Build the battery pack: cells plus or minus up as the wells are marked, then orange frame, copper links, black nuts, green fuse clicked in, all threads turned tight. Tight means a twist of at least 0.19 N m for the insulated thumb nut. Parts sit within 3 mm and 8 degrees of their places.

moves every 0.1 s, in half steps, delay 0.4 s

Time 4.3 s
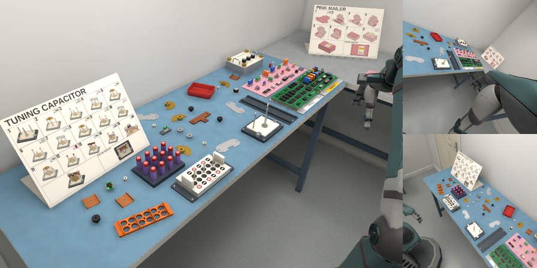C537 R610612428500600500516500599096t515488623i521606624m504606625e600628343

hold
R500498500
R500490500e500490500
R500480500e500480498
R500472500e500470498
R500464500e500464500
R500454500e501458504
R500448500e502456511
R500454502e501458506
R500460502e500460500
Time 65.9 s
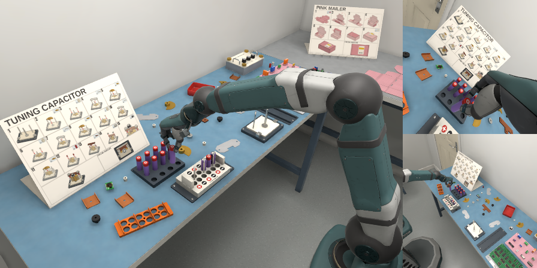C537 R484658443499600500420499560005t515533624i516561625m507544564e574574380

hold
R503500503
hold
hold
R507502508500504500500
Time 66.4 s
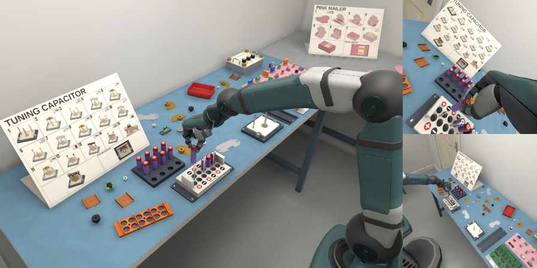C537 R499658444500600500424500565005t515533624i516561625m507545563e584570375

R515506516500506500500
R522518521500506500500
R522534521500506500500
R513554515
R505566507500502500500
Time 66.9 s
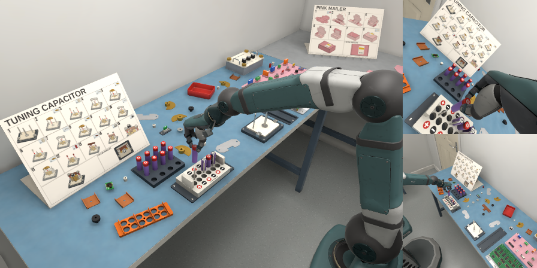C537 R500659445500600500425500566005t515533624i516561625m507545563e584570375

R502560502
R502544500
R502530500
R500526500
R500520500
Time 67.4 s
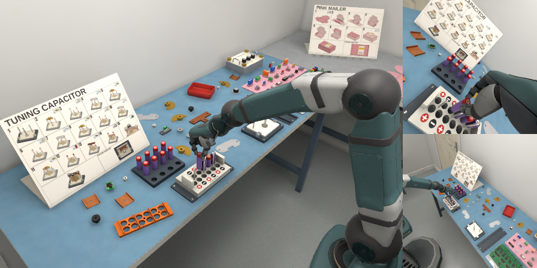C537 R503671449500600500428500569005t515533624i516561625m507545563e582571379

R500514500
R500508500
hold
hold
hold
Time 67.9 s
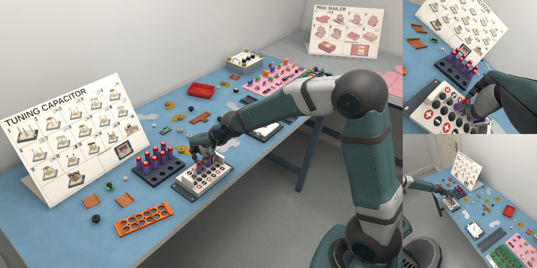C537 R503679449500600500428500569005t515533624i516561625m507545563e578573383

Rt500504499i500496499
Rt500501500i500499500
Rt500498500i500502500
Rt500496500i500504500
Rt500495500i500505500m500500502
Ri500504500m500497504
Rm500499507
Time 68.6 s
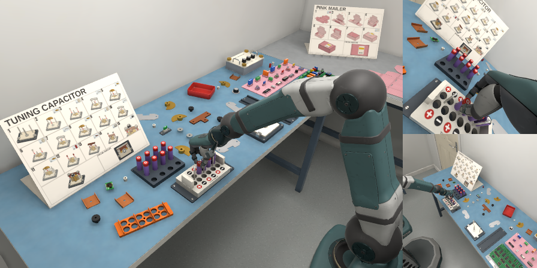C537 R503680449500600500428500569006t515532625i515562626m507545563e578574383

Rm499500506
R500494500m499501506
R500482500m500500505
R495470505m500500502
R485460513m500500502
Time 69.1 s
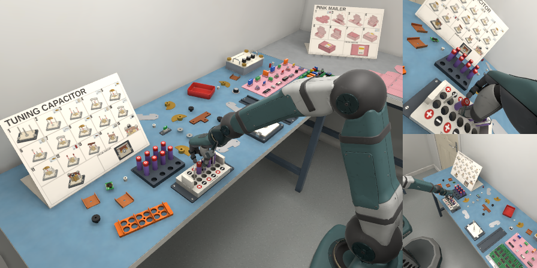C537 R503680449500600500428500569013t515527625i516567626m507543567e578574383

R464462527500498500500
R444476543
R429490554500498500500
R420498560
R424506557
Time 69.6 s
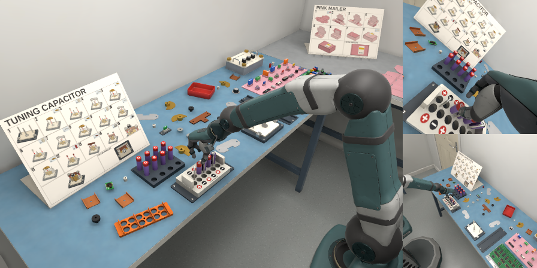C537 R502674450500600500428500569014t515526625i516567626m506543573e579573382

R436520550
R456532534502498500500
R476542517
R491540506502500502500
R498528502
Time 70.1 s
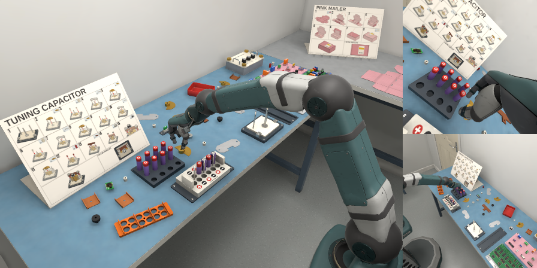C537 R483671464500600499427501568014t515526625i516567626m506543574e566582393

R500514500
R502506500
hold
hold
hold
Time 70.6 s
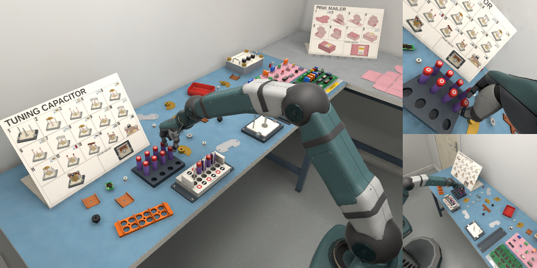C537 R477680469500600500426500567014t515526625i516567626m506543574e560589399

Rt501506500i500494500
hold
Rt500506500i500494500
Rt500505500i501494500
Rt500503499i500496499
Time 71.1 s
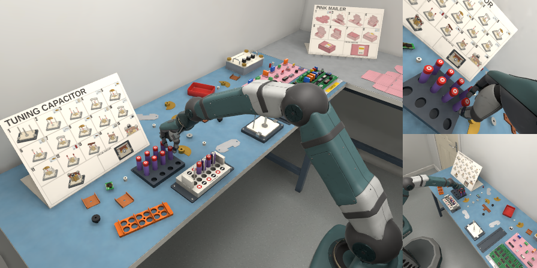C537 R477681469500600500426500567014t515526625i516567626m506543574e560590399

Rt500504498i500495498m500500498
R500488500m500500497
R500468500m500500497
R500440500m500500497
R502416500
